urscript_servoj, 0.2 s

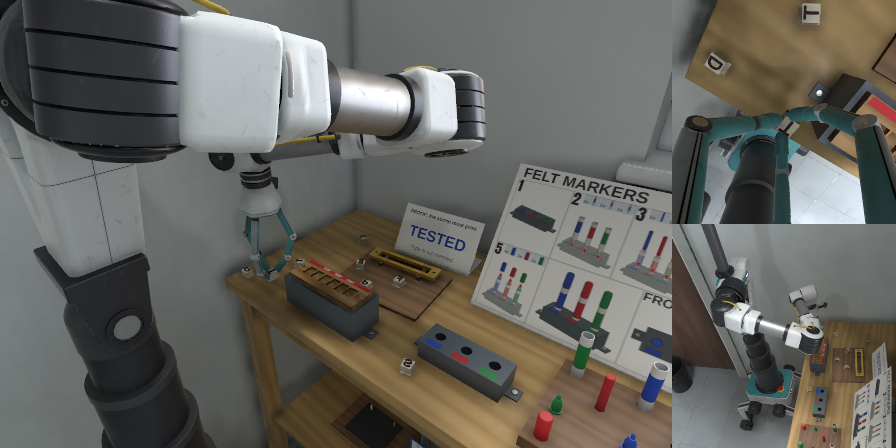R joints 78 12 -109 124 66 -80 -157, 332 104 64, 0 1 -100, 5 -100 -1, 14, tips 0 -10 197, 14 4 198, -15 6 199. Torso joints 401. Camera -90 -539 568, 62 63 -47, 70 -72 -5
servoj([1.3566, 0.2045, -1.9083, 2.1575, 1.1558, -1.3887, -2.7327])
rq_move(235)
set_thumb([0.000, -0.010, 0.197])
set_index([0.014, 0.004, 0.198])
set_middle([-0.015, 0.006, 0.199])
set_torso([0.401])

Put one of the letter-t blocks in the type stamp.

servoj([1.3942, 0.2396, -1.8099, 2.2090, 1.2601, -1.4701, -2.4667])
rq_move(255)
set_thumb([0.000, -0.008, 0.196])
set_index([0.002, 0.002, 0.194])
set_middle([-0.002, 0.001, 0.194])
